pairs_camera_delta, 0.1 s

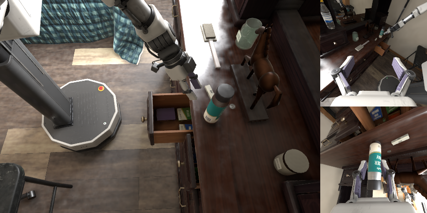R 114 -53 655, 52 62 59, 40 -79 47, 39. L -121 -814 696, 52 86 0, -77 47 -43, 96. Camera 915, 1 -45 -89

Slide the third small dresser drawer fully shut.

R: position x=-51 y=+12 z=+32 rotation rx=-4.3 ry=-1.6 rz=-4.2 grip=-39 | L: position x=+1 y=+0 z=+0 rotation rx=+0.1 ry=+0.0 rz=-0.1
